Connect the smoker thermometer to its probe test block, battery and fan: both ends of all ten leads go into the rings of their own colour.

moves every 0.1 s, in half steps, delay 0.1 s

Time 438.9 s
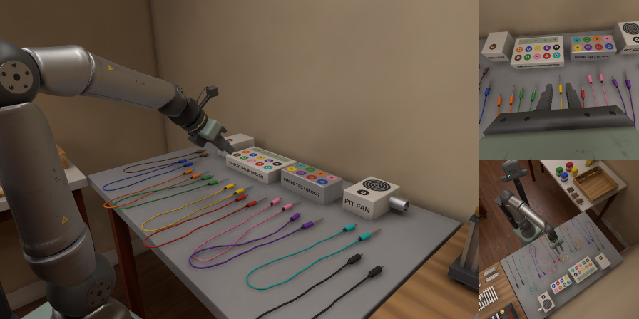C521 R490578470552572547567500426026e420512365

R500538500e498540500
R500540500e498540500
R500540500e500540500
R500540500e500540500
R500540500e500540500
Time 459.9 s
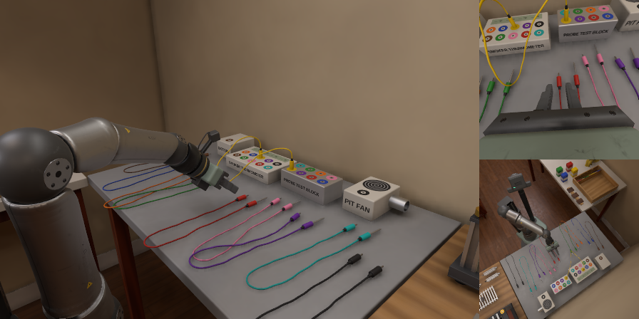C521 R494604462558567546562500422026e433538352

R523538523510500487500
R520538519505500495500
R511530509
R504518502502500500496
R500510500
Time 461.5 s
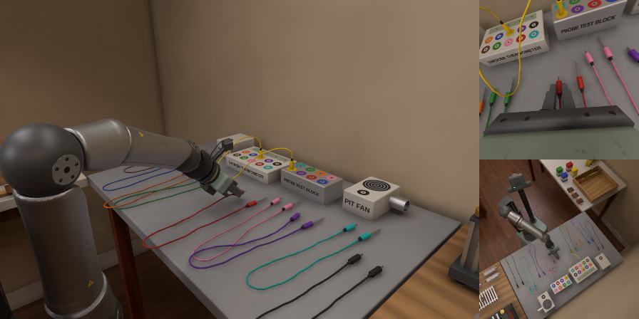C521 R497607464549571551556519419011e435538355

R487460494518542583500e539508491
R488462499520554583500e519502506
R489464507522562579500e504498515
R491464509523568573500
R494466513524570569500
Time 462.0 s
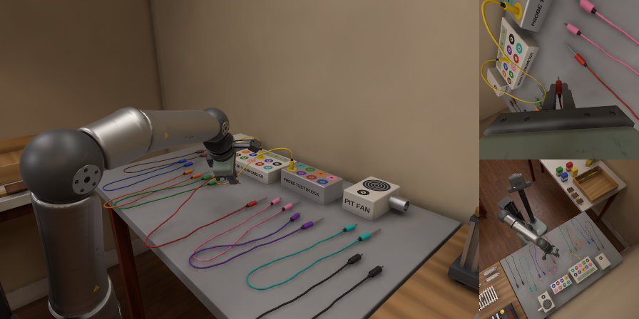C521 R494597464514584553485555418011e443539354

R496466518522574567500
R497466522520576565500
R495464528516576564500
R500460534512578562500
R506452549505582559500
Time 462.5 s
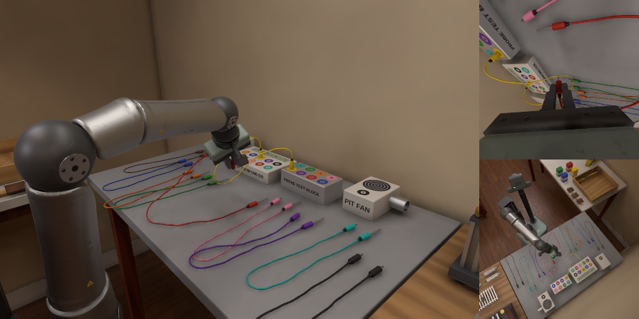C521 R493587470504578563411532467011e438537359

R515452560500586550500
R527458574498592534500
R544466584498582518500
R562480598497546506500
R572500600
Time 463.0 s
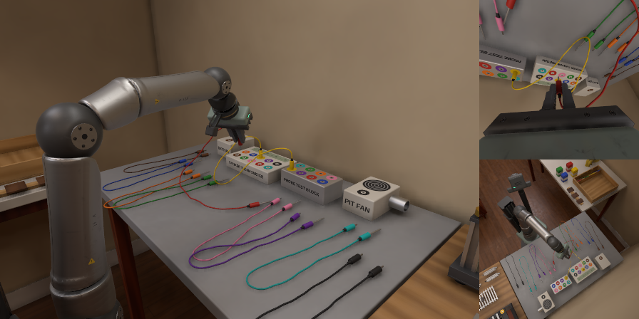C521 R500575489524581553409500540011e431536383

R569530591
R554556567e521536589
R528578534
R507576507
R500556498
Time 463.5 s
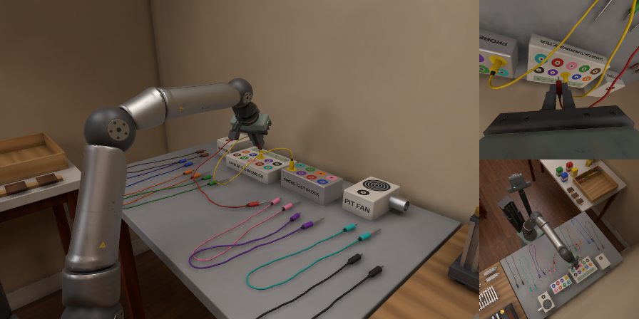C521 R514589507525581553409500542011e435545413

R498532498
R498514498
hold
hold
hold
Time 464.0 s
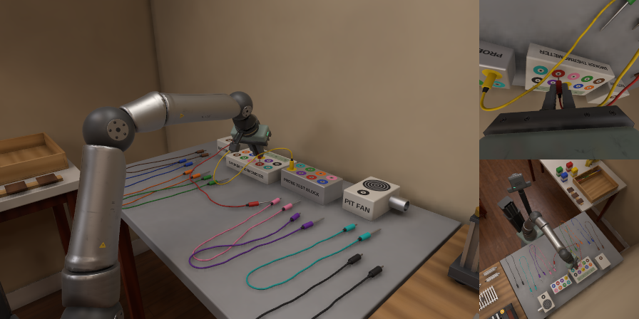C521 R514595507525581553409500542011e434545413

hold
hold
hold
R500504500
R500510500
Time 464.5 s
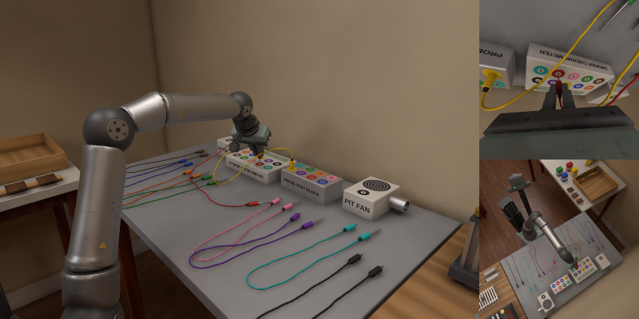C521 R514595507525581553409500542011e434545413

R500512500
R500514500
R500516500
R500518500
R500522500
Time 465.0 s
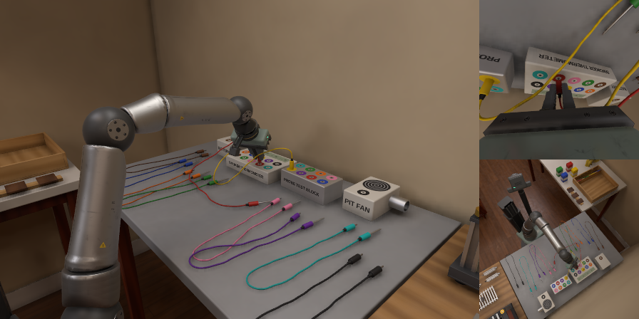C521 R514598507525581553409500542011e434545413

R500526500498500502500
R502528502496500503500
R500524502
R500526502
R500524502
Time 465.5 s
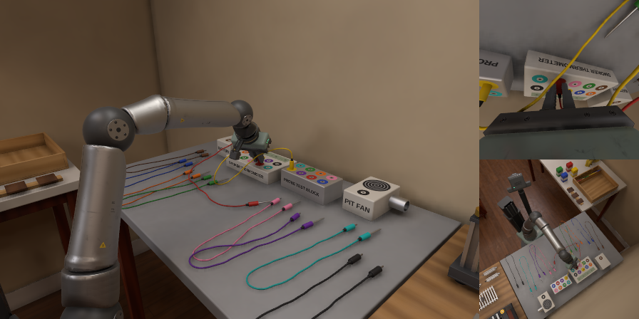C521 R514600507525580554409500542011e435545413

R500514502
R500504500496500501500
R500502500498500500500
hold
hold
R500502500500500500510
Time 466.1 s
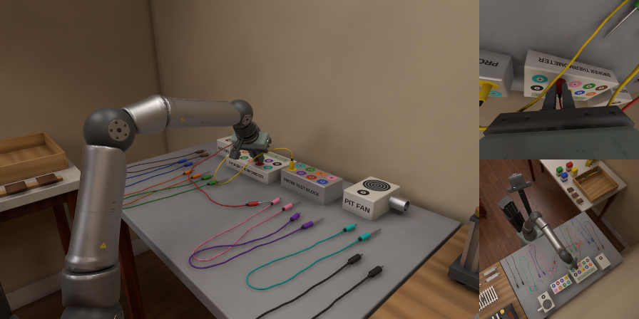C521 R514600507525581553409500542011e435545413

R500502500500500500507
hold
hold
R498492498
R495482491
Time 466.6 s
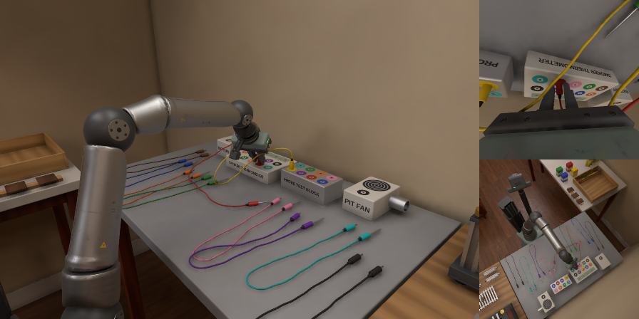C521 R514601507525581553409500542018e435545413

R491462479
R484438466
R478422449492484485503
R474420434481458457500
R471432424471442440503
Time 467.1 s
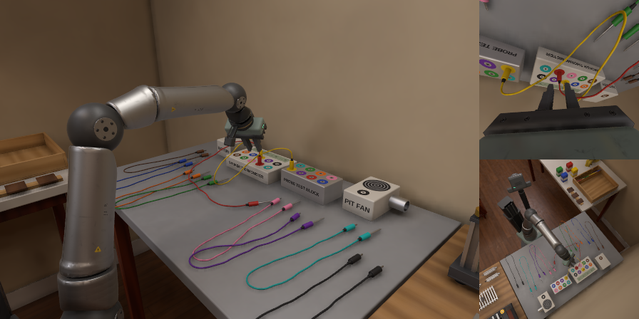C521 R509586497527581552406510534021e432541403

R472452418462436433500
R474472418454434434500
R474482418450434435500
R476492420443434438500
R475498422439436442500e523506416
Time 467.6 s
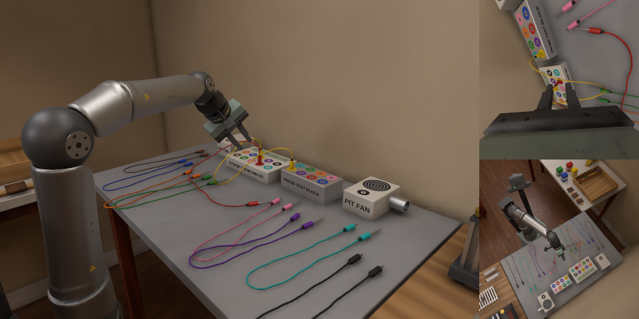C521 R502575475547577543432563462024e432536372

R477508427434438445503
R477520425430438449500
R484544437427440455500
R495572457424444460500
R502586482433454469500
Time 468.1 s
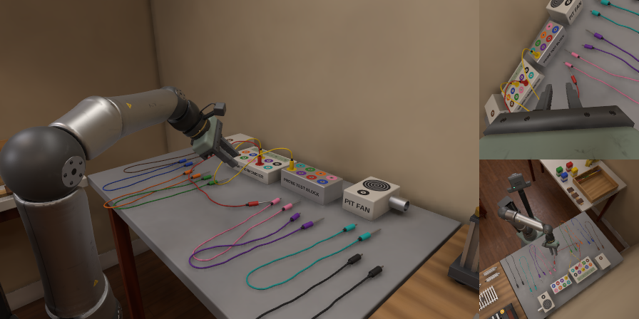C521 R496582456563573527500534406027e436538353

R507586495450466480500
R508572499469480490500
R506550501488492497500
R504526500
R502512500
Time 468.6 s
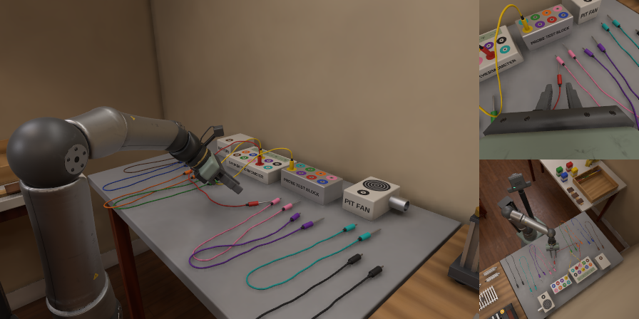C521 R498601455568571517525500403027e435537360

hold
hold
hold
R504504500500500498500
R512510503501500492500
R523518507504500482500
